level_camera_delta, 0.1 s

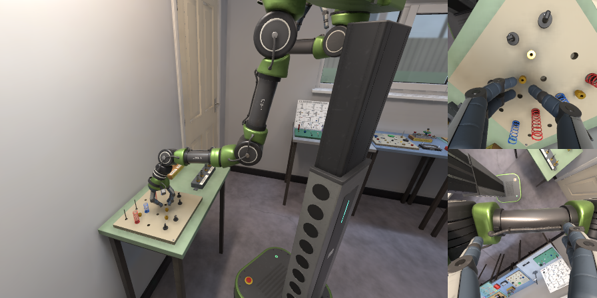R 399 -105 1109, 0 100 0, -63 0 78, 126, tips 0 -75 146, 12 74 147, -12 74 147. L -263 648 765, 11 99 5, -90 12 -42, 19, tips 0 18 145, 12 -17 146, -12 -17 146. Base. Camera 1537, 1 43 90, 100 -2 0

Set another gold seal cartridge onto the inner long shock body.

R500500500 L498507498500500501499t500500500i500500500m500500500 B500500500
